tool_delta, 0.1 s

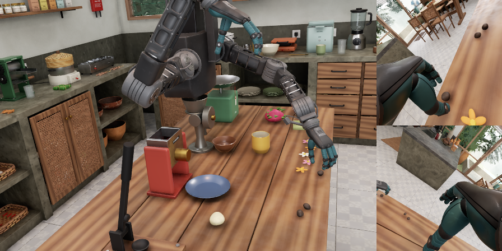R 124 167 1008, 0 100 0, 93 0 -38, 96, tips 15 -12 123, 21 106 124, 4 106 125, -13 107 122. L 439 656 1212, 1 100 -4, -42 4 91, 49, tips 15 -15 124, 21 -79 125, 4 -78 125, -12 -79 122. Base. Camera 1548, -3 35 93, 100 9 0

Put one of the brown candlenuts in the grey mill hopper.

R500500500 L501499505500500501499t500501500i500500500m500500500r500500500
